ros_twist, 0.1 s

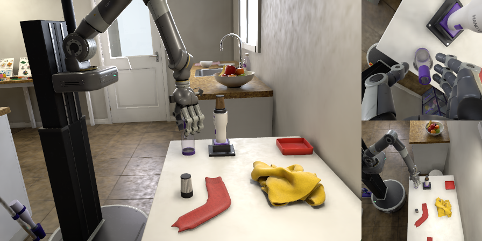R 538 -82 115, 3 -1 -100, 69 -72 3, 62, tips 0 -44 175, 30 42 178, 0 42 178, -30 42 178. Camera 750 -1204 496, -20 94 -29, 98 18 -7

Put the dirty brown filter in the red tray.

twist: {linear: {x: 0.029, y: 0.002, z: 0.215}, angular: {x: 0.15, y: -0.45, z: -0.59}}
gripper: {position: 0.054}
thumb: {thumb_x: 0.000, thumb_y: 0.013, thumb_z: 0.000}
index: {index_x: 0.000, index_y: 0.000, index_z: 0.000}
middle: {middle_x: 0.000, middle_y: 0.000, middle_z: 0.000}
ring: {ring_x: 0.000, ring_y: 0.000, ring_z: 0.000}
